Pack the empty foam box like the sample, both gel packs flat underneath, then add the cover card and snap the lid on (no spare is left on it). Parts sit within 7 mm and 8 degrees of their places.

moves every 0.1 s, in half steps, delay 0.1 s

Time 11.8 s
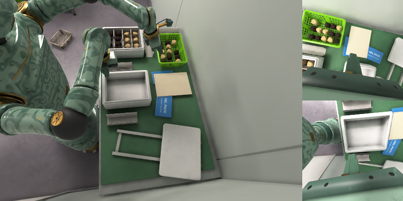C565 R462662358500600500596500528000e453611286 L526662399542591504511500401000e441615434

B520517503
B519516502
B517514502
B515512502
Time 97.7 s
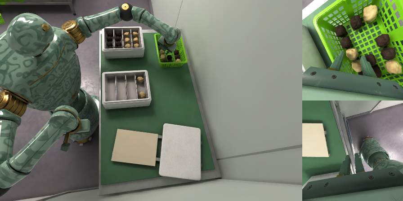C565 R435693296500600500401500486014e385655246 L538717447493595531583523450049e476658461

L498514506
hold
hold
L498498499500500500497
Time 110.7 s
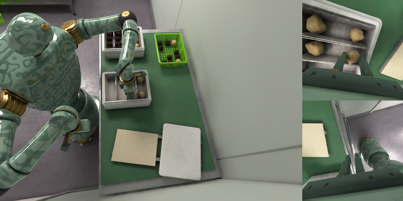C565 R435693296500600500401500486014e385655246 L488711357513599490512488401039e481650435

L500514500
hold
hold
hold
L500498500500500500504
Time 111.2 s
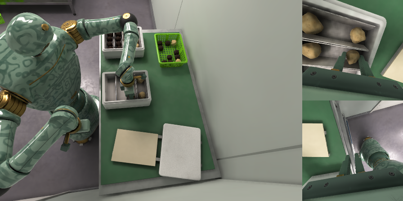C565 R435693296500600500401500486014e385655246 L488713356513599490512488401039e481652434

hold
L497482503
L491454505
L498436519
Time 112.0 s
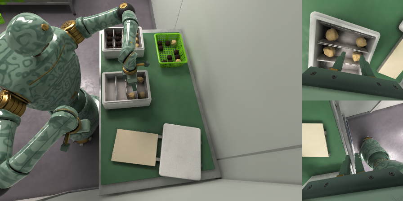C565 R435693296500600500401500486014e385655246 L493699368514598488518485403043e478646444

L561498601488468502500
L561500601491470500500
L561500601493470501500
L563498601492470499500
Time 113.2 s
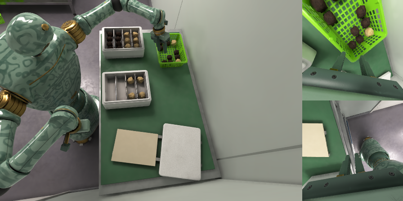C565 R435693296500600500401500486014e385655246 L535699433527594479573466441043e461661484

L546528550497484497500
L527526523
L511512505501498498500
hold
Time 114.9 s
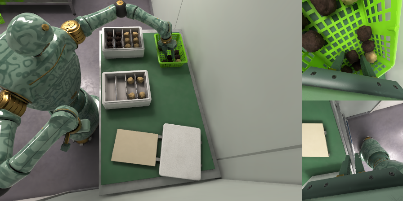C565 R435693296500600500401500486014e385655246 L549722439531593480578463450048e466667479

L498498499500500500496
L498498499500500500500
L500498500500500500497
hold
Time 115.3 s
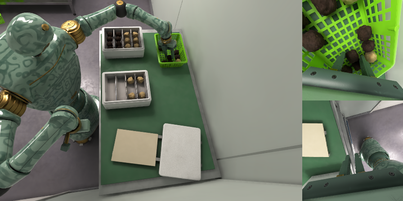C565 R435693296500600500401500486014e385655246 L549722439531593480578463450044e466667479

L497500501500500500497
hold
hold
L499494502
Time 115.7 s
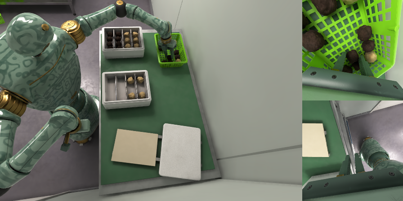C565 R435693296500600500401500486014e385655246 L549722439531593479578462450039e466668479

L491470507
L481442509
L477418503500504500500
L475406487500508500500
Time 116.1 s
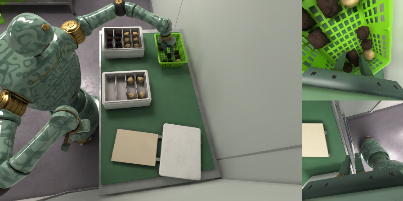C565 R435693296500600500401500486014e385655246 L547716440531593479578462450038e464666481

L459416458500516500500
L441436431500524500500
L428460414500528500500
L423482406500528500500e501486498
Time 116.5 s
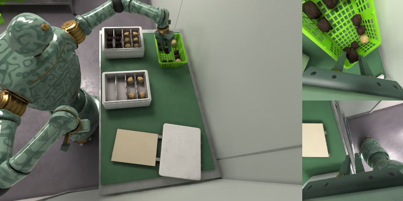C565 R435693296500600500401500486014e385655246 L539699432529592476572462441038e462662483

L420494402500526500500e502486496
L420496402499526502500
L420496404499526502500
L420496404499526502500
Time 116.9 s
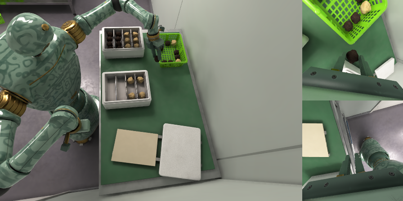C565 R435693296500600500401500486014e385655246 L524696414526592472560462430038e463659482

L418496403499526502500
L418496401499528502500
L418496401499528502500
L418496403499528502500e531474448
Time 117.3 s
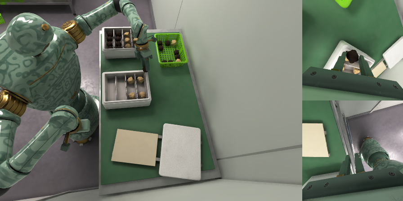C565 R435693296500600500401500486014e385655246 L505695391518593467544462418038e467656475

L417496405498528499500e528472440
L419494406498528499500
L421498405499532502500
L424504408499534502500
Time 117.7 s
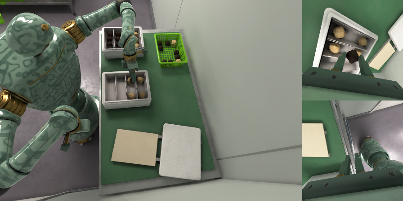C565 R435693296500600500401500486014e385655246 L490695373513593465529462412038e473650462

L441512424499522502500
L462518447497510501500
L481514472
hold
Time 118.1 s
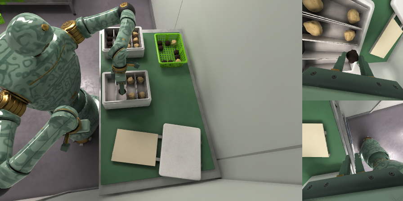C565 R435693296500600500401500486014e385655246 L475697354505593463512463408038e478649447

hold
hold
L498524514
L499548523
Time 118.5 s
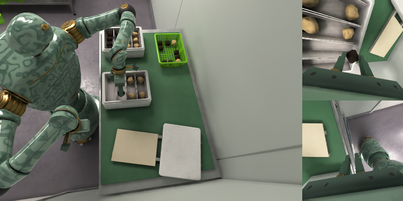C565 R435693296500600500401500486014e385655246 L475698353504593462511462408038e479649446

L502560512
L501558492
L500546485
L501528487
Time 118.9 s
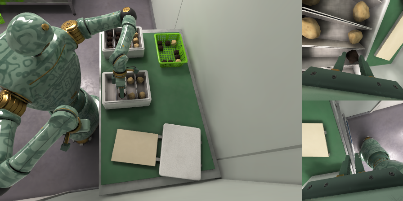C565 R435693296500600500401500486014e385655246 L475710355504593462511462408038e480656448

L500514496
hold
hold
hold
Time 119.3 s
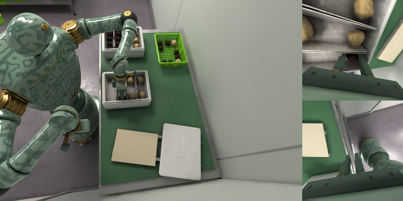C565 R435693296500600500401500486014e385655246 L475714353504593462511462408038e481658446

L500498500500498500503
hold
L497484507
L497456518
L505436533
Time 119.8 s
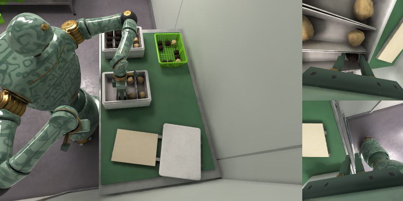C565 R435693296500600500401500486014e385655246 L475713354505593462512462408041e481657447

L521434546
L545448563503494499500
L568472580503478499500
L579490589500470500500
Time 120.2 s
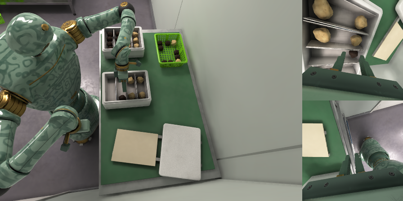C565 R435693296500600500401500486014e385655246 L480700364506593463514462408041e476652457

L582498592500472500500
L581500594500474500500
L582500592502476501500
L582500592503476499500
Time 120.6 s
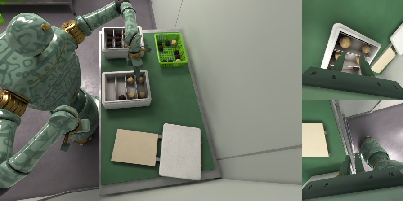C565 R435693296500600500401500486014e385655246 L495699381512592464530462413041e470656472

L582500592501476498500
L581500594501476498500
L583500595501476498500
L584500593503476499500
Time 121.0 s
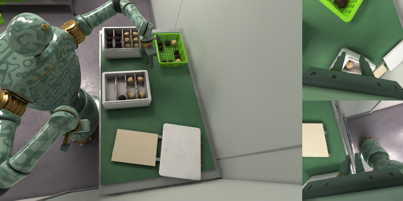C565 R435693296500600500401500486014e385655246 L515699403519593467547462420041e464660480

L582500592502476501500
L581504590500476500500e500496500
L584508589501472498500e505498493
L574516571501476498500e512506488
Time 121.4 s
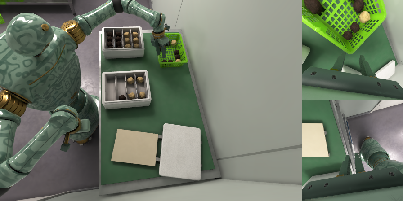C565 R435693296500600500401500486014e385655246 L533699423523593471561463430041e463661482

L555532544503486499500e516508483
L533530519
L513514506501498498500
hold
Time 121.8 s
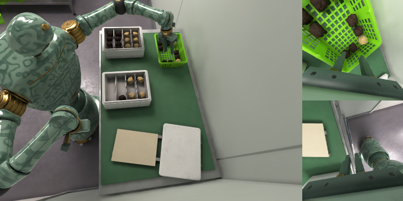C565 R436693296500600500401500486014e385654246 L545704434527593474568463437041e466662479

hold
hold
hold
L508522492501500498504
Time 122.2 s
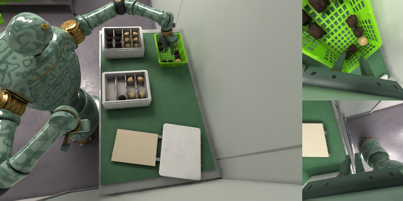C565 R435693296500600500401500486014e385654246 L546705434527593475568463437041e466663479

L517548486
L521564483
L521564483
L514550487
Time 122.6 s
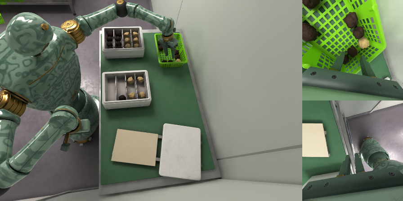C565 R435693296500600500401500486014e385654246 L549714431528593475568463437045e468665476

L508532491
L504514495
hold
hold
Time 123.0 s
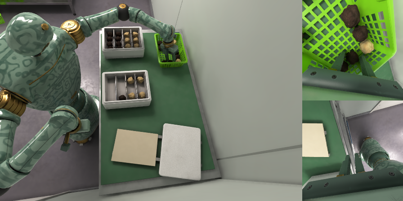C565 R435693296500600500401500486014e385654246 L551722429528593475568463437045e470668473

hold
L498500499500500500497
L498500499500500500496
hold
L499498502500500500497
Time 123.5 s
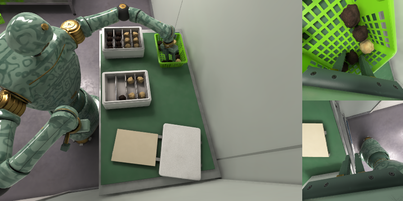C565 R435693296500600500401500486014e385654246 L551722429528593475568463437041e470668473

hold
hold
L494482504
L486456511
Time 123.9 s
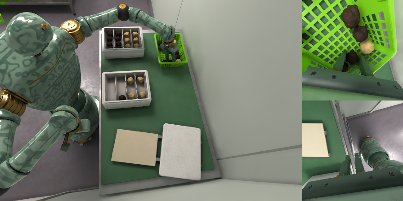C565 R435693296500600500401500486014e385654246 L551722429528593475568463437040e470668473

L480428511
L476408500500504500500
L464408478500512500500
L442424449500520500500e486470511
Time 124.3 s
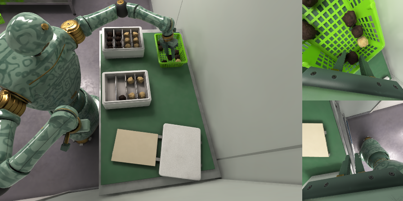C565 R435693296500600500401500486014e385654246 L548708431528593475567462436039e468664476

L424448430500524500500
L412472421499524502500
L408490416499524502500
L406496416499524502500
